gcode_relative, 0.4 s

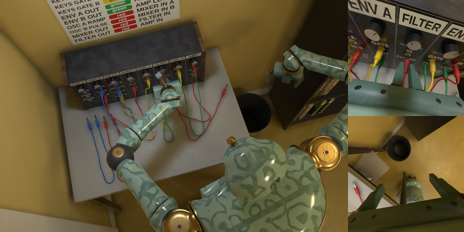R 414 -434 924, 0 -1 -100, -66 -75 1, 110. L 643 25 975, 73 -19 -66, -24 -97 2, 12. Base. Camera 20 225 2227, 34 -12 -93, -46 -89 -6

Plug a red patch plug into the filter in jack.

T2 G91 G1 X21.4 Y-4.7 Z-0.6 A0.0 B0.0 C0.0 S0.0
M100 (base) -0.3 0.1 0.0
